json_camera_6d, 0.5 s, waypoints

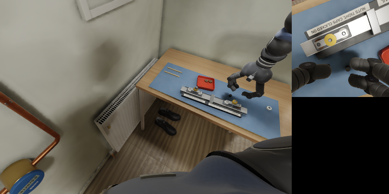R 492 -28 667, 0 61 79, -59 -64 50, 28, tips 0 -26 158, 15 24 160, -15 25 160. Base. Camera 607, 1 -62 -78
{"arm": {"position": [0.492, -0.028, 0.667], "rotation": [-0.811, 0.460, -0.362, -0.586, -0.641, 0.496], "gripper": 0.028, "thumb": [0.000, -0.026, 0.158], "index": [0.015, 0.024, 0.160], "middle": [-0.015, 0.025, 0.160]}, "base": [0.000, 0.000, 0.000]}

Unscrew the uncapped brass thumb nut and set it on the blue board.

{"arm": {"position": [0.478, 0.003, 0.643], "rotation": [-0.973, -0.185, 0.137, 0.230, -0.763, 0.604], "gripper": 0.028, "thumb": [0.000, -0.026, 0.158], "index": [0.015, 0.024, 0.160], "middle": [-0.015, 0.025, 0.160]}, "base": [0.000, 0.000, 0.000]}
